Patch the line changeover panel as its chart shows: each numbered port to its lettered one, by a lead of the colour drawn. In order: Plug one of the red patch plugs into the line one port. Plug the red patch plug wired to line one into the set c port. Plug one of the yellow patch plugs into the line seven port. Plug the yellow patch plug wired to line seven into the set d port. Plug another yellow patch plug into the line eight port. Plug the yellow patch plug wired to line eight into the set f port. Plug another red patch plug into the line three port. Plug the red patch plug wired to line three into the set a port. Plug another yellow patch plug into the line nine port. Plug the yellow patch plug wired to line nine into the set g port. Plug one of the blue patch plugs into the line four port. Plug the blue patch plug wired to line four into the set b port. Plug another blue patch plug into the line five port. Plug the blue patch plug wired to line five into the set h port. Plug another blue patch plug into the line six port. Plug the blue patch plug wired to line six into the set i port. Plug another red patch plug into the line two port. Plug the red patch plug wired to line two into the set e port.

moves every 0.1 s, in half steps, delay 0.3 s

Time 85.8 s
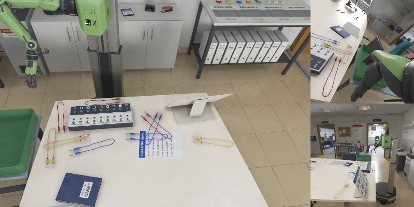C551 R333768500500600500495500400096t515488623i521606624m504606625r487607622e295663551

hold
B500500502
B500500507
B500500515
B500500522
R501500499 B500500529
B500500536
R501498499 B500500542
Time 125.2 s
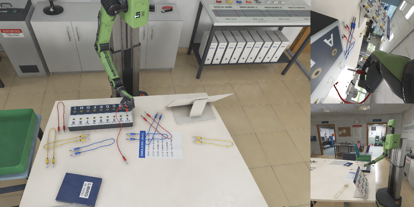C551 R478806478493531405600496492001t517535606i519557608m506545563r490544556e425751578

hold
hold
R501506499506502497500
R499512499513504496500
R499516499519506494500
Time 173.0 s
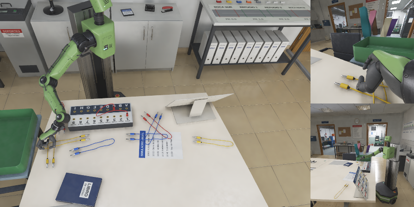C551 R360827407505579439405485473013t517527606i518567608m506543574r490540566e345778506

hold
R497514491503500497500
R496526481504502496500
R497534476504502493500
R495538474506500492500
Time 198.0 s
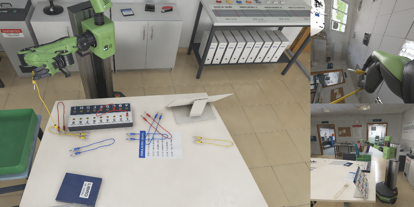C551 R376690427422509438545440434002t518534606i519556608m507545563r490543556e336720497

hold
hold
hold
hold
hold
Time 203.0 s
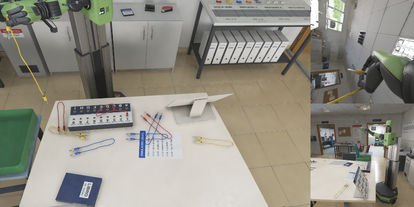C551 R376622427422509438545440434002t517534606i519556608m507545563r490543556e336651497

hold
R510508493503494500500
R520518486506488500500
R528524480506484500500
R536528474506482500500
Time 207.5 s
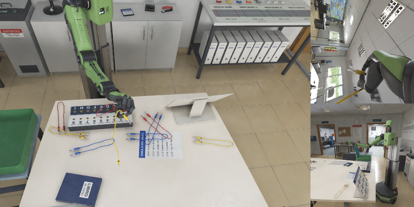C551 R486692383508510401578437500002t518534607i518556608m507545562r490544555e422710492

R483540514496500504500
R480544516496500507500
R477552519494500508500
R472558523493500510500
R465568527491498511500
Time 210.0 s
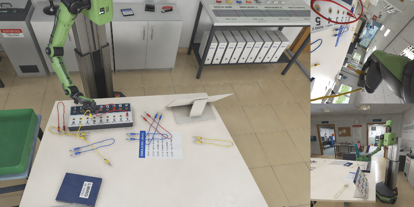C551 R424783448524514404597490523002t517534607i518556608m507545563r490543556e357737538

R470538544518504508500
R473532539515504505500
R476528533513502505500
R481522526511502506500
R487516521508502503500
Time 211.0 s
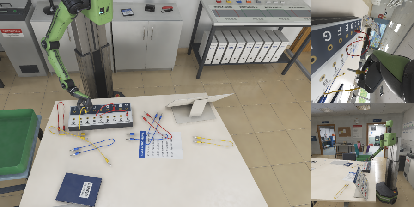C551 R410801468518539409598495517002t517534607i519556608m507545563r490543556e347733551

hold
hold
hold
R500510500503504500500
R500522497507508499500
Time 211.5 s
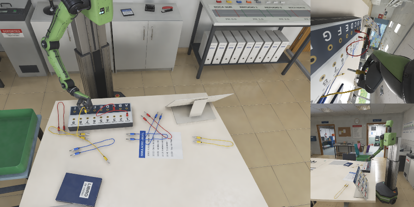C551 R410801468518539409598495517002t517534607i519556608m507545563r490543556e347733551

R500532497510510499500
R500538500510512502500
R501534499507508502500
R500526500503506500500
R500514500
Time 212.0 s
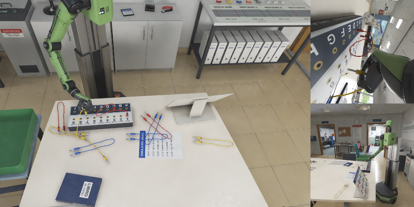C551 R410807468512544411599494511002t517534607i519556608m507545563r490543556e350735551

hold
hold
hold
R501502501
R501506501500500503500
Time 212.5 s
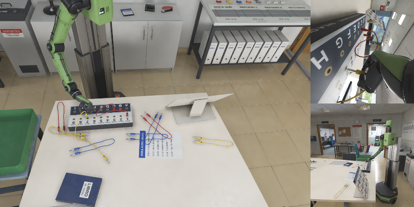C551 R410812467509545411600494507002t517534607i519556608m507545563r490543556e354738551

R501508501
R500510500500502500500
R500508500
R500506500
hold
hold
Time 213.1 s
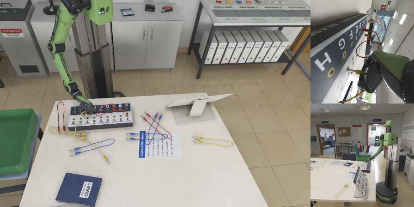C551 R410813468508545411600495506002t517534607i519556608m507545563r490543556e356738551

hold
R500504500
R500508500
R500512500500502500500
R500514500
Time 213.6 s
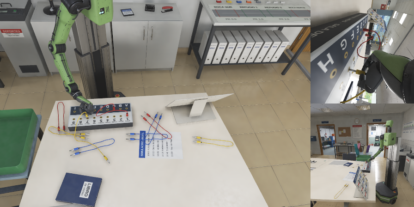C551 R410814468508545411600495506002t517534607i519556608m507545563r490543556e356739551

R500516500501502501500
R499522501501502501500t503513494i503487492
R497522500500502500500t503515492i503485491
R497524500501502501500t504517491i504484490
R497526500501504501500t504519489i504482488
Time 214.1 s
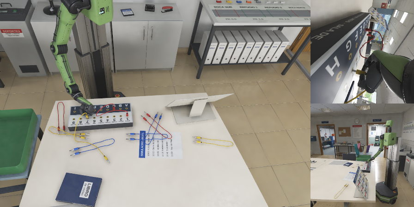C551 R410817468506545411600495504002t517534606i518556608m507545563r490543556e359740550

R497524500t504521488i504481487
R497518500t505522487i505480486
R499516501t504522487
hold
hold
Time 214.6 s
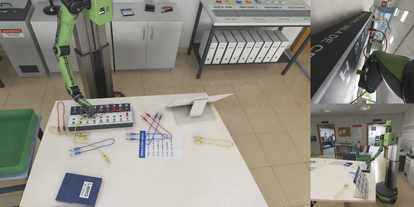C551 R410821468505544411600494503001t516534606i519556608m507545563r490543556e363742549

hold
Rt502512494i502489494
R497512500t501500500i500499500
Rt501498500i500501500
R499508499t501496501i500502500
Rt501496500i500502499
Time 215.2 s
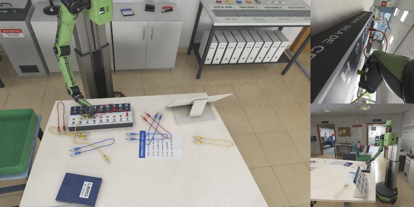C551 R410821468505545411600494503001t515534606i518557608m507545563r490543556e364742549

Rt500492501i499509499m500499503r500499502
R499496501500500500500t501495500i499509499m500499506r500499505
R500494503t501498500i499506500r500499505
R498486516501498499500t502501500m500500506r500499506
R498472532503494500500i500499501m500500505r500499505
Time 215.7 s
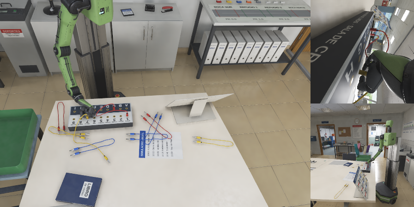C551 R410823468504545411600495502012t515527607i518564607m507545564r490542557e364742549

R496448551503490500500i500499500m500499505r500499504
R495426559506486500500
R494410552507484499500
R496408539508484500500
R498426527507484502500
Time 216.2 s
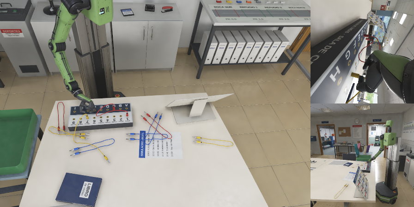C551 R409814476509548413600495508013t517527607i517567608m507543573r490541565e355738555

R499448517506488500500
R503472509503494500500
hold
R500498500
hold
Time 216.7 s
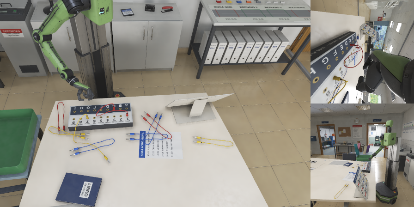C551 R409795485520554418598495520013t517527607i517567608m507543574r490540566e335724557

R500498497501500499500
R505492482507502496500
R507482463513506493500
R505476444522512491500
R499474432530520488500
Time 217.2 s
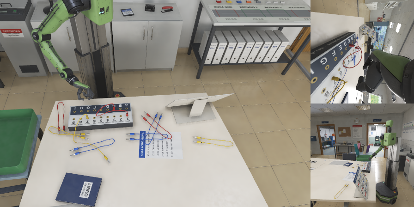C551 R409794484520555419598494520013t517527607i517567608m507543574r490540566e334722556

R488480432537528490500
R475488436540536490500
R465496439540542490500
R456500445538548491500
R449502449537554490500
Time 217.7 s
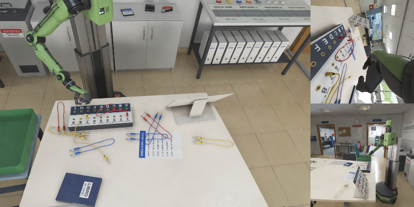C551 R407789469512573433598483499013t517527607i517567608m507543574r490540566e331718541

R446502452533558488500
R446502454529562487500
R445502459526564484500
R443502463522564482500
R442502464517566484500
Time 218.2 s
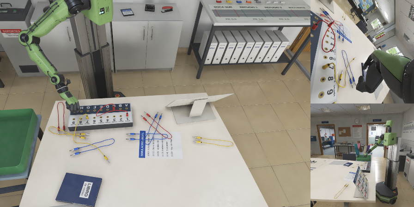C551 R393790455495592461583482447013t517527607i517567608m507543574r490540566e330710528

R444500467513566482500
R444498470511566479500
R443498471506566478500
R446496471502566479500
R446494471498566477500
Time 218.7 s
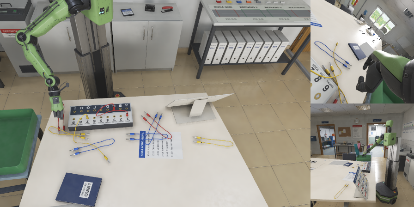C551 R377790447495598483533485407013t517527607i517567608m507543574r490540566e329705522

R446492474495566474500
R447490476492564474500
R447488476488564476500
R447484476484562474500
R447482479481562474500
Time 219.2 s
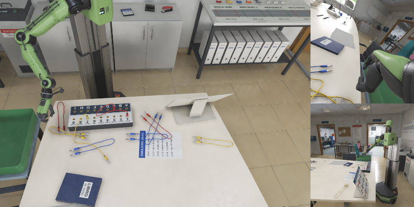C551 R362789439508598482468485406013t517527607i517567608m507543574r490540566e330703520

R447480481480562475500
R448478483477558475500
R452478484477552478500
R456480489477546481500
R466484493482536487500
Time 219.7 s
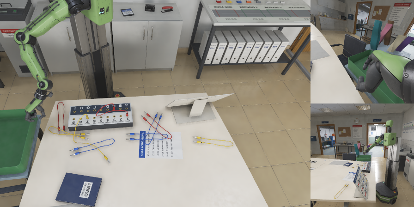C551 R348785433514590459419487443013t517527607i517567608m507543574r490540566e330702519

R476488495486524491500
R490494498493512496500
hold
R500500500500500500500
hold
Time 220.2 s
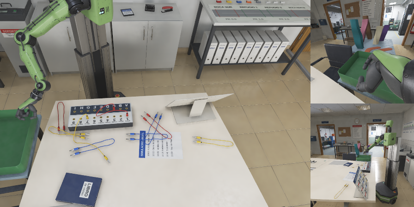C551 R338780430510579440403493475013t517527607i517567608m507543574r490540566e330702518

hold
B500500507
R501498501 B500500520
R504498499 B500500535
B500500547
R504500499 B500500557
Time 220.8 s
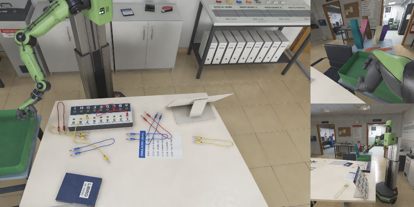C551 R340780429510579440404493474013t517527607i517567608m507543574r490540566e331702517

B500500565
R503500500 B500500570
B500500573
B500500572
R501498501 B500500568
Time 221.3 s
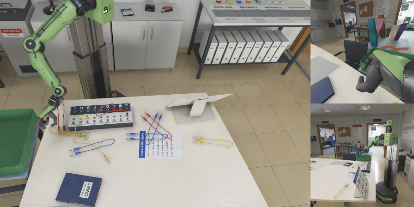C551 R377780417522579443411493455013t517527607i517567608m507543574r490540566e348702503

B500500562
B500500553
B500500541
R497500500 B500500528
B500500515
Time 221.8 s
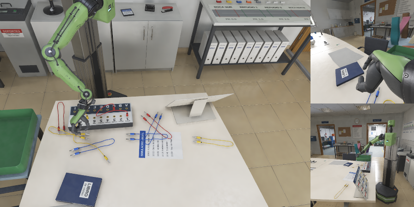C551 R425780414536579451425493434013t517527607i517567608m507543574r490540566e375703489

R494500500
hold
hold
hold
hold
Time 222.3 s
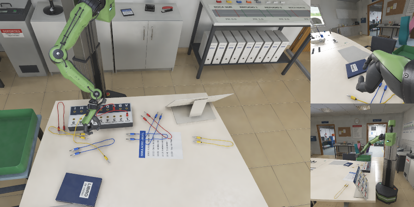C551 R438780415539579454430493429013t517527607i517567608m507543574r490540566e386703486

hold
R500506500e500506500
R500518500e500518500
R500530500e500530500
R500540500e500540500
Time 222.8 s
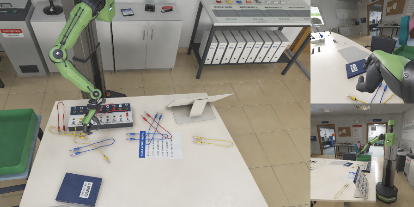C551 R438780415539579454430493429013t517527607i517567608m507543574r490540566e385702486

R501548501e500548503
R501556501e503556506
R500552500e501552504
R499546501e500544500
R499546501e500544500
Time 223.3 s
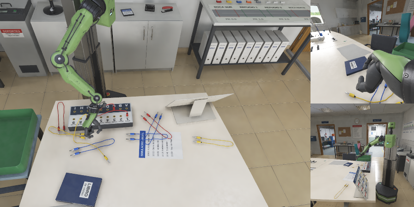C551 R438791415539580454430493429013t517527607i517567608m507543574r490540566e385711487

R501546501e500546500
R501544501e500544500
R501546501e500544500
R500544500e500544500
R500544500e500544500
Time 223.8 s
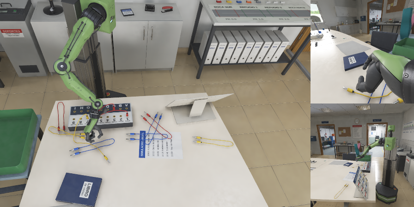C551 R438804415539580454430494429013t517527607i517567608m507543574r490540566e386725487

R499544501e500544500
R500546503e501546501
R501546501e501546501
R500546500e501546501
R500540500e499540499
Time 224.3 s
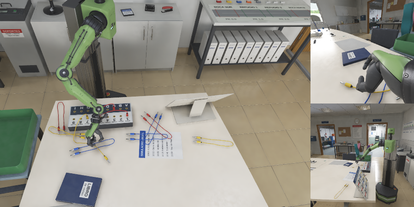C551 R438816415539580454430494429013t517527607i517567608m507543574r490540566e386737487

R500530500e497530494
R500516500e499518496
hold
hold
hold
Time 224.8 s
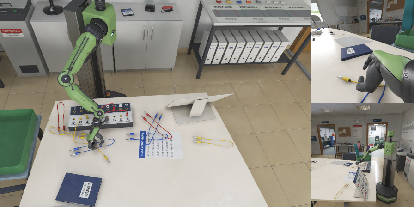C551 R438827415539579454430493429013t517527607i517567608m507543574r490540566e385748486

hold
R509508492501502501500
R517516484501506501500
R526522478504508502500
R531526474506506503500
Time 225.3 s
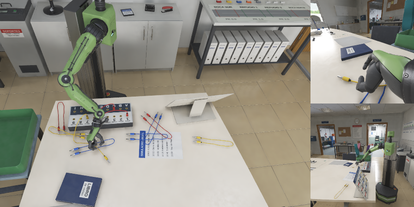C551 R438827415539580454430493429013t517527607i517567608m507543574r490540566e385749486

R529524475507504502500
R523520481506502500500
R519516485504502499500
R516514488504502499500
R513512488503500500500
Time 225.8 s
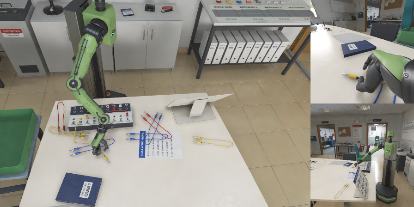C551 R445834409535582456427495432013t517527607i517567608m507543574r490540566e396761490

R510512490503500500500
R509514492504500499500
R507516493
R504516496504500499500
R503516497
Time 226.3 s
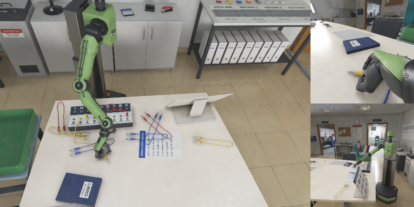C551 R449838406536584459426498433013t517527607i517567608m507543574r490540566e405766491

R501510499
hold
R499502501500500500500
hold
Rt500503500i501496501
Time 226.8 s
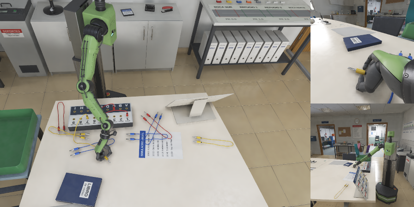C551 R450841405536585461426501432012t518527606i517566607m507543574r490540566e410767492

Rt500504500
Ri501495500
Rt500503500i500495500
Ri500495500
R500502500t499502500i500495500
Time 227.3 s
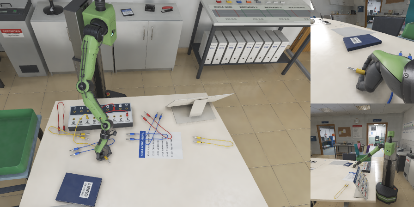C551 R450841405536585461426501432008t518530606i518563608m507543574r490540566e410767492

Rt499503500i500498500
Rt500500499
Rt500503498i501496498m500500498r500500498
Rt500504498i501495498m500500497r500500497
Rm500500497
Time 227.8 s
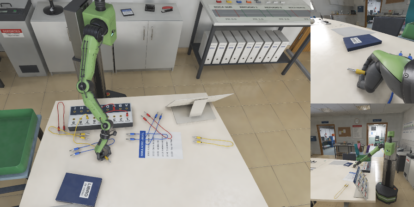C551 R450841405536585461426501432003t518533607i518559608m507543574r490540566e410767492

Rm500500497r500500497
Rt500504498i500495498m500500497r500500497
Ri501495498m500500497
Rm500500497r500501497
hold
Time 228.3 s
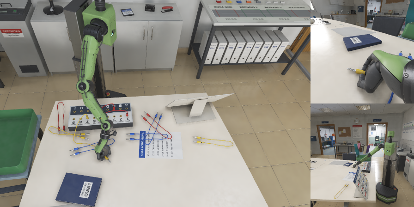C551 R450841405536585461426501432002t518533606i519558607m507543570r490541562e410767492

R500496500m500500497r500501497
R500486500e497484500
R500472500t500503499m500501498r500501498e500470500
R499460501t500502500i500496499r500501500e497460500
R499452501i500497499m500501501r500500502e493456498
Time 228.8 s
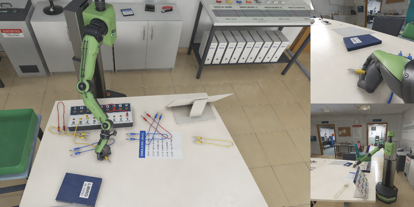C551 R450841405536585461426501433002t518534606i519558608m507543565r490542558e410767492

R500446500t500502499m500500502e493452498
R500448500m500500503r500499502e496454498
R500452500e496456498
R500452500e496456498
R500454500e497456500
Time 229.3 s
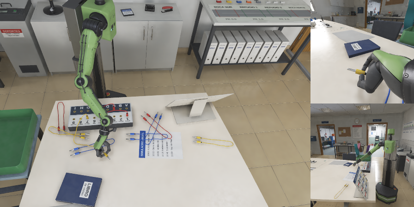C551 R450829405536584461426500433003t518533607i518558608m507544566r490542558e409757492

R499456501e499456499
R499454501e497456500
R500454500e497456500
R500452500e499456499
R500454500e497456500
